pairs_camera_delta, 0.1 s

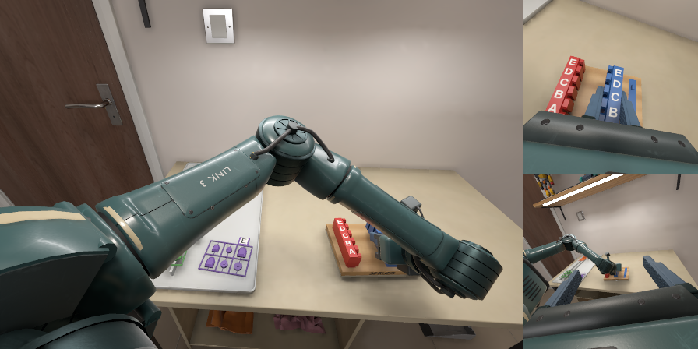R 392 146 35, -26 -49 83, 97 -16 21, 110. L 278 145 516, 0 7 100, 100 -2 0, 26. Base. Head 35 35. Camera 482, 0 -82 -57

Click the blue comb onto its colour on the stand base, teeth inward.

R: position x=+0 y=+0 z=+0 | L: position x=+10 y=-1 z=+4 rotation rx=+0.3 ry=-0.7 rz=+0.1 grip=-26 | base forward=+0 left=+0 turn_left=+0.0 | head pan=-0.1 tilt=+0.0
